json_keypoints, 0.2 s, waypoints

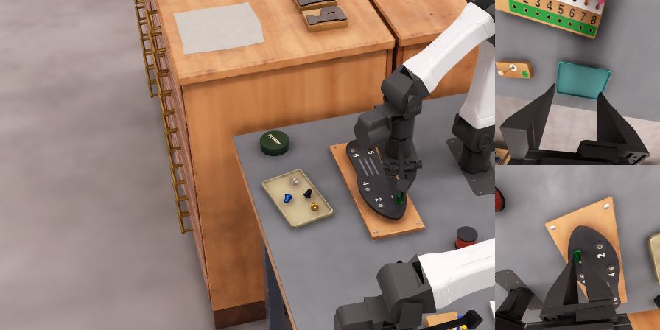R 275 -187 830, 0 -2 -100, 100 -10 0, 12. L 396 295 889, 1 -4 -100, -4 100 -4, 75. Camera 725 1032 2048, -8 -75 -66, -99 16 -6
{"right": {"points": [275.0, -185.4, 950.4, 259.0, -185.9, 830.4, 291.1, -189.0, 830.5]}, "left": {"points": [395.7, 299.5, 1008.6, 394.4, 342.2, 886.8, 398.3, 247.3, 890.6]}}

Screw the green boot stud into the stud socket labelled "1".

{"right": {"points": [275.0, -185.3, 950.4, 264.0, -186.3, 830.4, 286.1, -188.7, 830.5]}, "left": {"points": [395.7, 299.6, 1008.6, 394.4, 342.2, 886.8, 398.2, 247.4, 890.6]}}
